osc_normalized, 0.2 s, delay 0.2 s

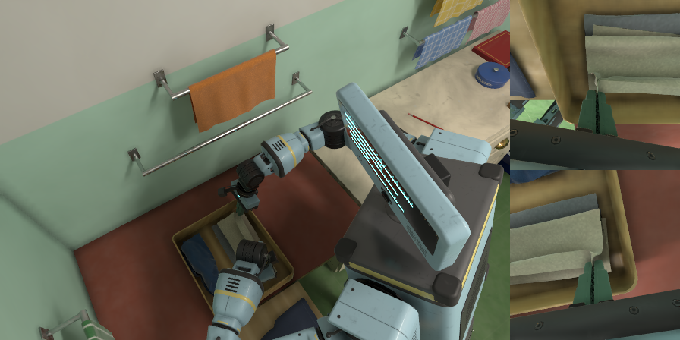R 551 47 60, 10 24 -97, 91 -40 0, 2. L 348 163 67, -13 -24 -96, 79 -61 4, 2. Base. Camera 142 491 1220, 33 -45 -83, -83 -56 -3

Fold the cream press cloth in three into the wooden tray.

[-0.002, -0.015, -0.015, -0.008, 0.012, 0.000, 1.00, -0.005, -0.014, -0.022, 0.008, -0.014, 0.007, 1.00, 0.000, 0.000, 0.000]
